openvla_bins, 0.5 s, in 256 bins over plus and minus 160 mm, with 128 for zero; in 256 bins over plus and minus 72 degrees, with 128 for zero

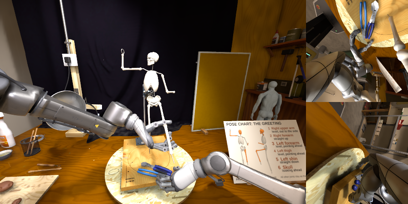R 72 337 558, -45 32 83, -76 36 -54, 79, tips 11 3 133, 24 98 135, -5 99 134, -15 92 132. L 70 131 501, 98 -9 16, -14 -94 31, 46, tips 11 -3 134, 25 -83 136, 6 -47 124, -4 -95 134. Base. Head 0 15. Camera 542, 0 -97 -26

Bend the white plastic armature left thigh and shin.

128 128 128 128 128 128 154 128 128 128 128 128 128 128 127 129 128 128 128 128 115 115 115 130 125 77 128 128 128 128 128 128 127 129 127 128 128 128 128 128 128 128 128
